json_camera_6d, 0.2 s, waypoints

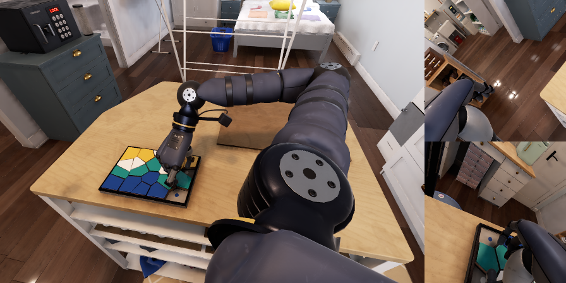R -85 97 555, 0 72 70, -46 62 -64, 28, tips 16 17 107, 16 76 108, 6 44 66, -10 41 58, -22 41 52. L -486 52 324, -1 72 70, 88 34 -34, 96, tips 15 12 123, 21 -106 124, 4 -106 125, -13 -107 122, -28 -104 102. Base. Head -61 44. Camera 495, 0 -72 -70
{"right": {"position": [-0.085, 0.097, 0.555], "rotation": [0.890, 0.317, -0.327, -0.456, 0.620, -0.638], "gripper": 0.028, "thumb": [0.016, 0.017, 0.107], "index": [0.016, 0.076, 0.108], "middle": [0.006, 0.044, 0.066], "ring": [-0.010, 0.041, 0.058], "little": [-0.022, 0.041, 0.052]}, "left": {"position": [-0.486, 0.052, 0.324], "rotation": [0.479, -0.610, 0.631, 0.878, 0.338, -0.340], "gripper": 0.096, "thumb": [0.015, 0.012, 0.123], "index": [0.021, -0.106, 0.124], "middle": [0.004, -0.106, 0.125], "ring": [-0.013, -0.107, 0.122], "little": [-0.028, -0.104, 0.102]}, "base": [0.000, 0.000, 0.000], "head": [-1.067, 0.772]}

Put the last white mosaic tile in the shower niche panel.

{"right": {"position": [-0.096, 0.076, 0.551], "rotation": [0.890, 0.315, -0.329, -0.455, 0.621, -0.638], "gripper": 0.028, "thumb": [0.016, 0.017, 0.107], "index": [0.016, 0.076, 0.108], "middle": [0.006, 0.044, 0.072], "ring": [-0.010, 0.040, 0.064], "little": [-0.021, 0.039, 0.056]}, "left": {"position": [-0.487, 0.052, 0.324], "rotation": [0.479, -0.610, 0.631, 0.878, 0.337, -0.341], "gripper": 0.096, "thumb": [0.015, 0.012, 0.123], "index": [0.021, -0.106, 0.124], "middle": [0.004, -0.106, 0.125], "ring": [-0.013, -0.107, 0.122], "little": [-0.028, -0.104, 0.102]}, "base": [0.000, 0.000, 0.000], "head": [-1.065, 0.772]}
